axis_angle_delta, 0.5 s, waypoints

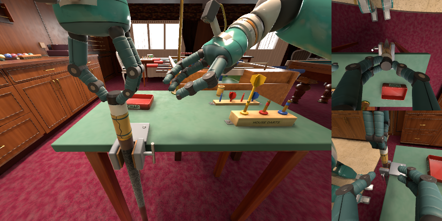R 418 -67 158, -10 81 -57, 99 13 0, 49, tips 0 -34 145, 12 32 147, -12 32 147. L 393 53 159, 0 0 -100, 18 98 0, 18, tips 0 18 144, 12 -16 145, -12 -17 145. Base. Head -8 30. Camera 196 -12 230, 86 -12 -49, -14 -99 0

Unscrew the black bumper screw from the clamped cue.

right position: 0.0 0.0 0.0; gripper: 5.0; thumb: 0.0 -0.1 0.0; index: 0.0 0.0 0.0; middle: 0.0 0.0 0.0
left position: 0.2 -0.1 0.1; rotation: -0.10 -0.37 0.92 1.2; gripper: 2.0; thumb: 0.0 0.2 0.0; index: 0.0 -0.2 0.0; middle: 0.0 -0.2 0.0
base: 0.0 0.0 0.0
